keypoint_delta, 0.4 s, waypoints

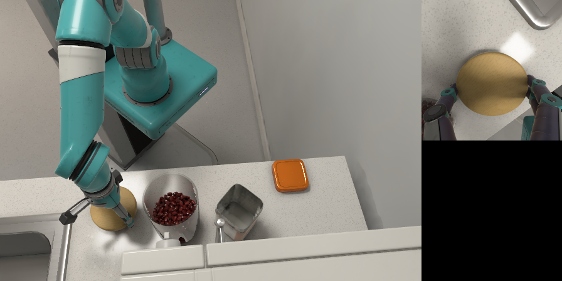R -208 690 211, -4 100 -4, -76 -1 65, 92, tips 0 -53 123, 10 53 124, -10 53 124. Camera 714, 1 88 48, 100 -1 0

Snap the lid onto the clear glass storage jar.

R500453500488500509511500490t500534499i500471501m500472501
